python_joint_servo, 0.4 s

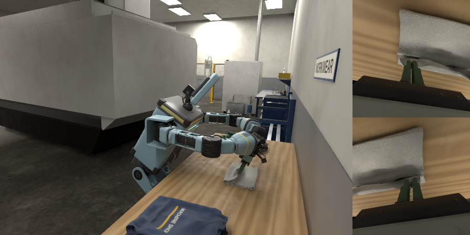R joints 119 21 -91 78 107 -100 58, 513 -105 880, -36 0 -93, 0 -100 0, 9. L joints 120 20 -91 78 107 -100 58, 510 97 884, -35 1 -94, -1 -100 0, 5. Torso joints 361. Base. Camera 656 -1387 1449, -39 90 -20, 91 40 2
right.servo_j([2.081, 0.368, -1.593, 1.353, 1.868, -1.745, 1.005])
right.gripper.move(0.009)
left.servo_j([2.090, 0.354, -1.596, 1.363, 1.872, -1.738, 1.018])
left.gripper.move(0.005)
torso.move(0.361)
base.move(0.000, 0.000, 0.000)

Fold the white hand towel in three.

right.servo_j([2.019, 0.217, -1.605, 0.983, 1.943, -1.906, 0.820])
right.gripper.move(0.004)
left.servo_j([2.032, 0.205, -1.623, 0.992, 1.971, -1.891, 0.827])
left.gripper.move(0.007)
